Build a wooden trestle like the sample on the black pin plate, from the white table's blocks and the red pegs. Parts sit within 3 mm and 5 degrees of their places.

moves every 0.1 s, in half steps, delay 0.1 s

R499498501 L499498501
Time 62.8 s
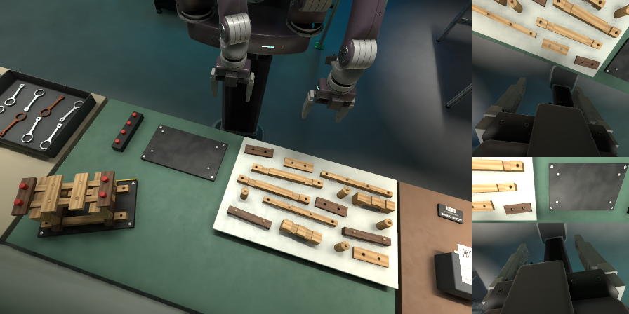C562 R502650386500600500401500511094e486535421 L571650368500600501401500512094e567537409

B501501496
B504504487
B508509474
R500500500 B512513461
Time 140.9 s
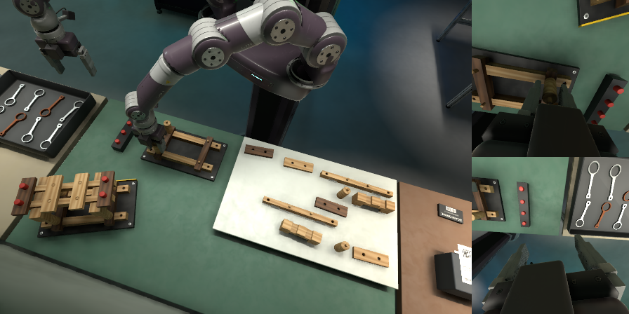C562 R375652406500600500400500504094e428556429 L437697362501600500405502530038e488596375

L507462498e510478501
Re497502497 L511442496501500501500e513456498
L528444487
L551458473
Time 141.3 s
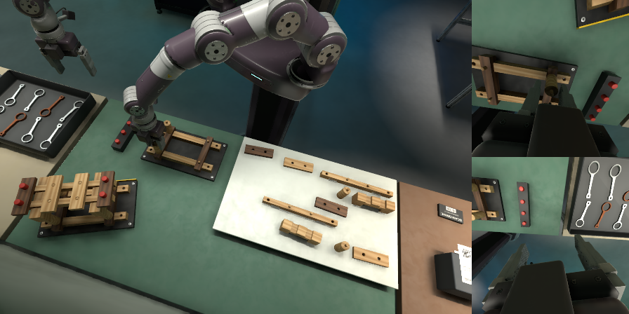C562 R375652406500600500400500504094e428556429 L437690361501600500405501530038e490590375

L571476462500500500500
L586488453
L595494450500500500500
L597496447
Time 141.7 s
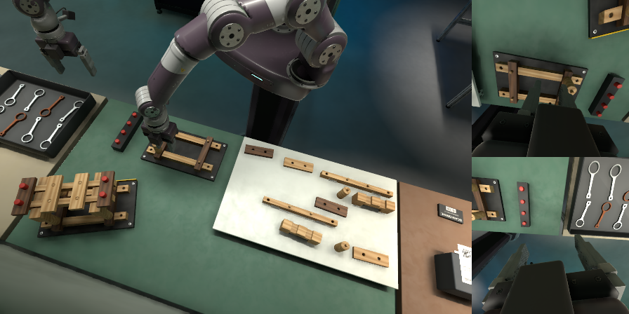C562 R375652406500600500400500504094e428556429 L451684354500600500405500530038e498578371

L597496447
L596494449
L596494449
L596496449
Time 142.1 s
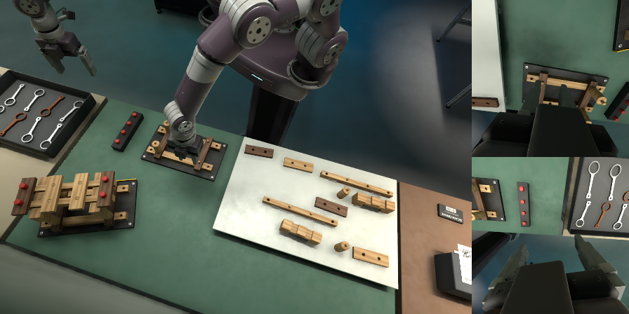C562 R375652406500600500400500504094e428556429 L471683343499600501405499530038e509571364

L597496447
L597494447
L597494447
L597496447
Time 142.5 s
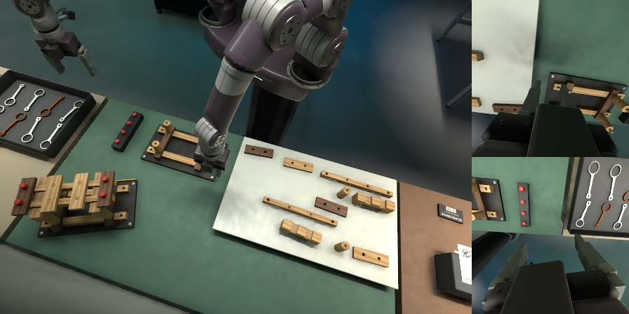C562 R375652406500600500400500504094e428556429 L491682332499600501405499530038e520566357

L596496449497500497500
L596494449
L597496450
L599496448
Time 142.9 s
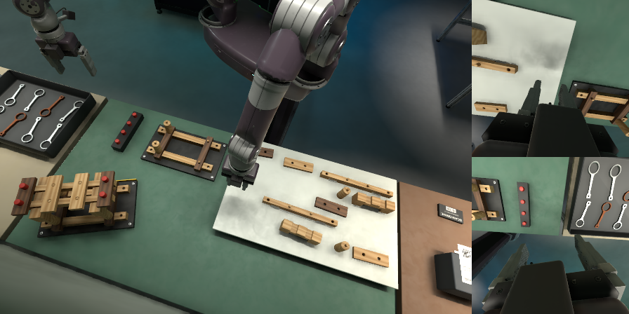C562 R376652406500600500400500504094e428556429 L512681321499600500405499530038e531564350

L597498447
L597498447
L596498449
Re499502499 L597500450e552514477
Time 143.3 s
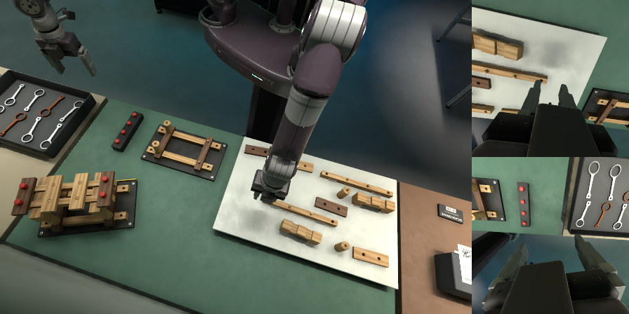C562 R376652406500600500400500504094e428556429 L532681310499600501405499530038e543564344

L597502450e551518476
L597504450e554518473
Re499502499 L596504449e551524473
L596506449
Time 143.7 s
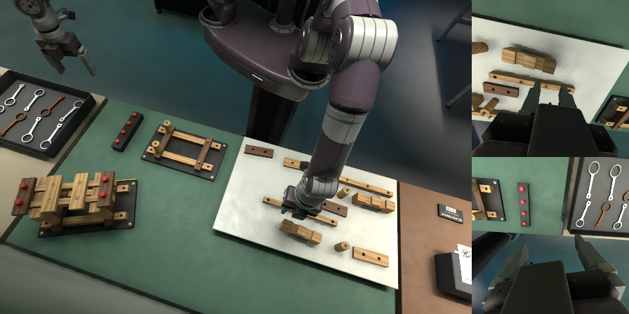C562 R376652406500600500400500504094e428556429 L552682300499600501405499530038e555567338

L596506449
L596508449
L592508453
L585508458500500497500
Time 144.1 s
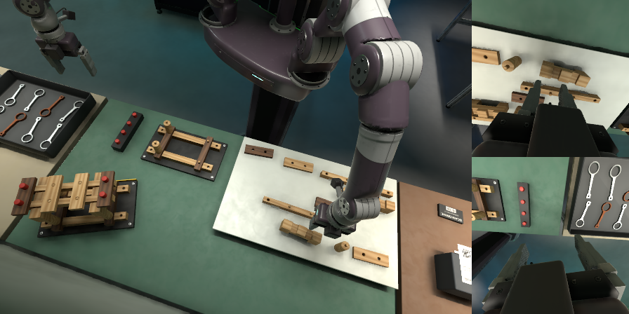C562 R376652406500600500400500504094e428556429 L572683288499600501405499530038e567573333

L573508463
L559508469500500497500
L543506479
L526504488
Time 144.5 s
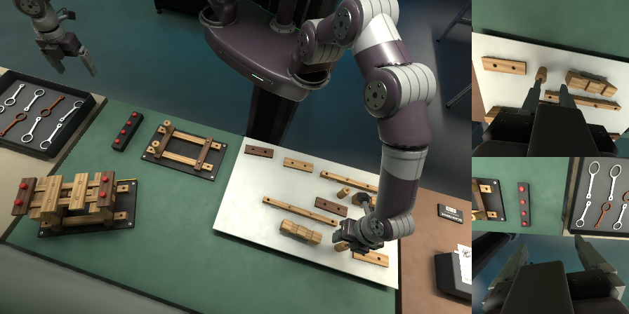C562 R376651406500600500400500504094e428556429 L588685280499600502405499530038e575580328

L515500495
hold
hold
hold
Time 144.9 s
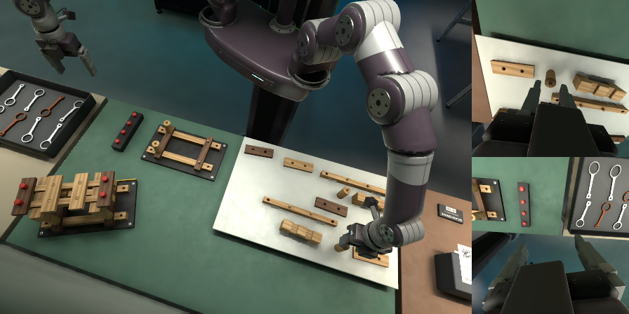C562 R376652406500600500400500504094e428556429 L592686278500600501405500530038e577582327

hold
hold
L497498503
hold
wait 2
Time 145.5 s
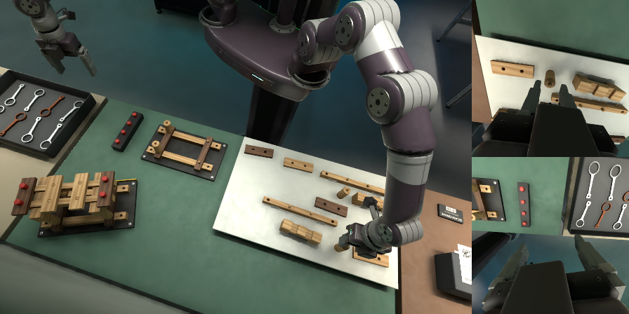C562 R376652406500600500400500504094e428556429 L591686278500600501405500530038e577582327

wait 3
L501510501
L501522501
L501530501
L500534503
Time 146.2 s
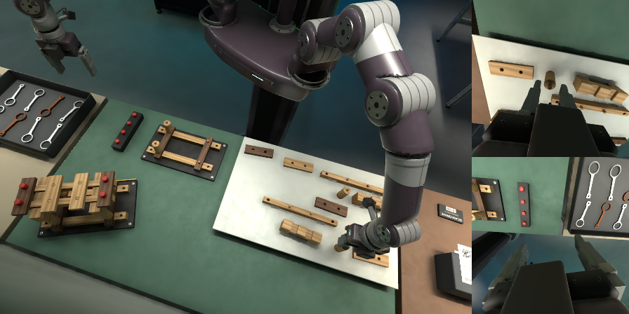C562 R376652406500600500400500504094e428556429 L591689278500600501405500530038e577584327

L500536503
L500534503
L500524503
L500512503
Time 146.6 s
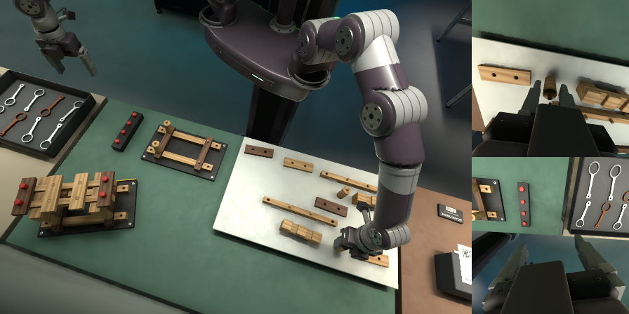C562 R376652406500600500400500504094e428556429 L591697278500600501405500530038e578591325

hold
hold
L500498503500500500480
hold
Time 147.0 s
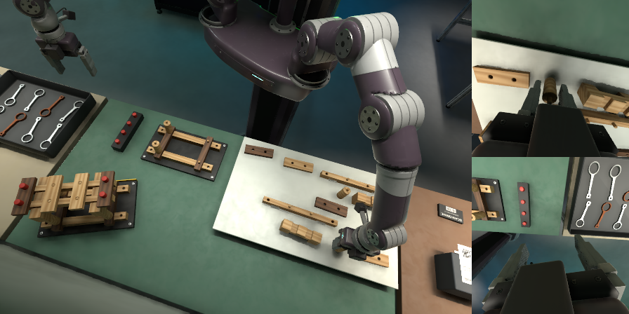C562 R376652406500600500400500504094e428556429 L591698278500600501405500530038e578592325

hold
hold
L500494503
L496478507499498499492
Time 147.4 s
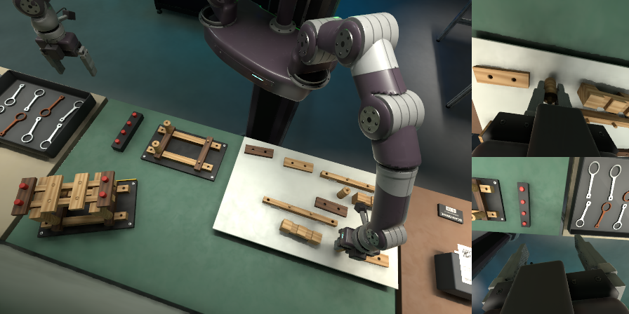C562 R376652406500600500400500504094e428556429 L591698278500600501405500530025e578592325

L488462513
L475450526500498500500
L464446535501496501500
L461456535500494503500
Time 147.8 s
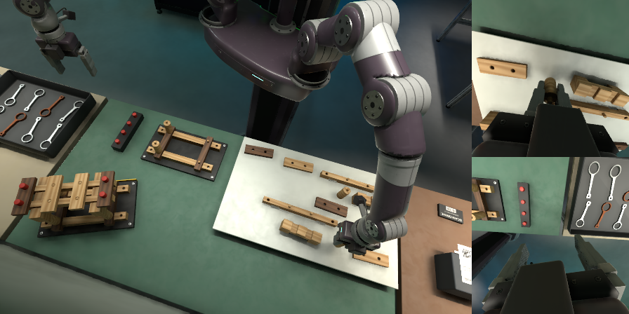C562 R376651406500600500400500504094e428556429 L588690282501600500404501528025e576584327

L467472532
L480486520501498501500
hold
hold
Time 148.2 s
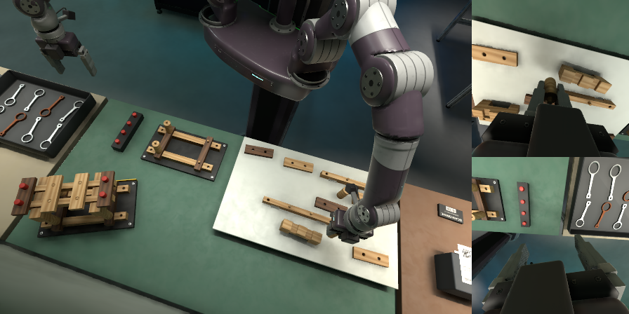C562 R376652406500600500400500504094e428556429 L582685287500600500403500526025e572576331

hold
L492494509499498499500
L481488518499496499500
L463486536500494500500
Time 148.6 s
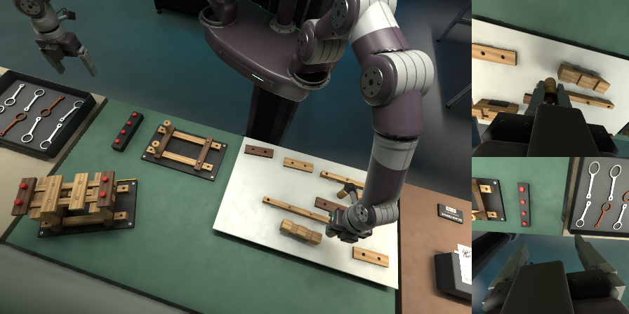C562 R376651405500600500400500504094e428556429 L580685288501600500403501525025e571575331

L447490552501494501500
L432494562501492501500
L424496569500490503500
L421498572500488503500e455476535
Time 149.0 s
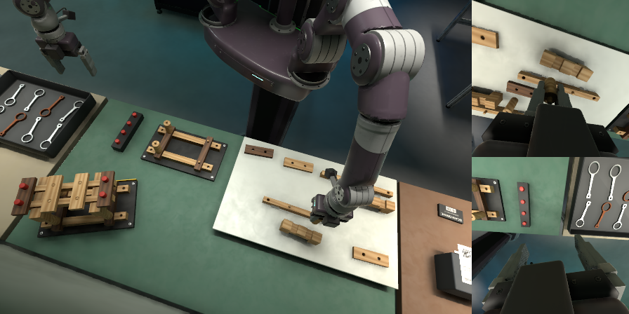C562 R376652406500600500400500504094e428556429 L568683299501600500402501519025e565569336

L421500574501488501500e453482536
L421500574501490501500e453484536
L420498573501490501500
L420498573501490501500
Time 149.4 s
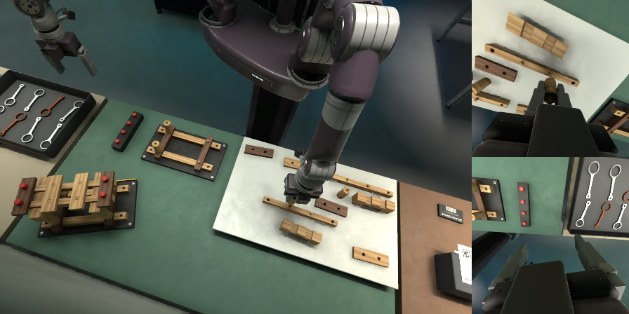C562 R376652406500600500400500504094e428556429 L551683314501600500401501511025e555564344

L420498573500490503500
L420500573502488504500
L420500573503488503500
L420500573503490503500
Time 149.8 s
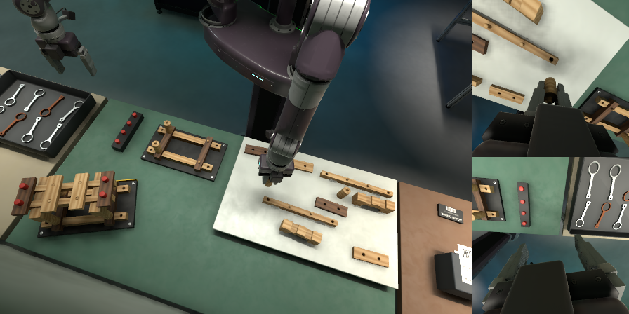C562 R376652406500600500400500504094e428556429 L535683327501600499400501503025e544561352

L420502573502490504500
L420504573502490504500
L421506574503490503500e449506543
Re500502500 L421508574501488501500e451512547
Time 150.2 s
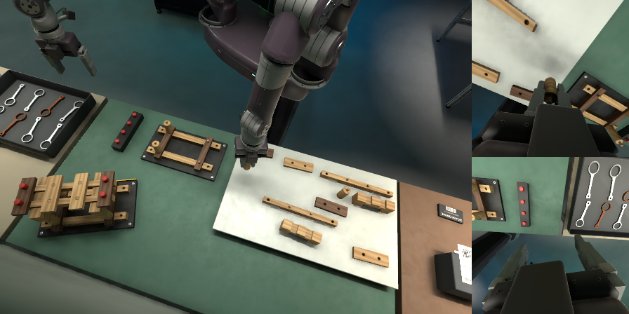C562 R376652406500600500400500504094e428556429 L516684344501600499400501494025e532561360

L421510574501488501500
L421512574503490503500
L422516573503490503500
L428516567503490503500
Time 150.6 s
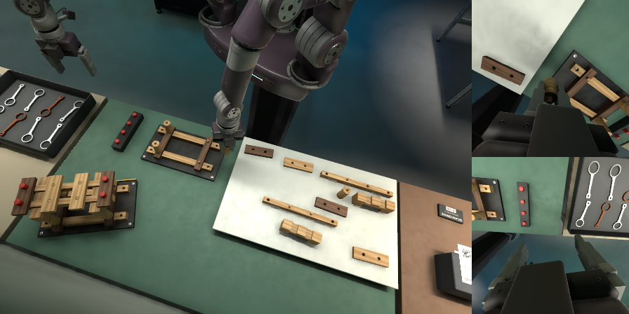C562 R375652406500600500400500504094e428556429 L498687359501600499401501486025e520563370

L436516561503490503500
L448512550503492503500
L460510539
L473508524501496501500
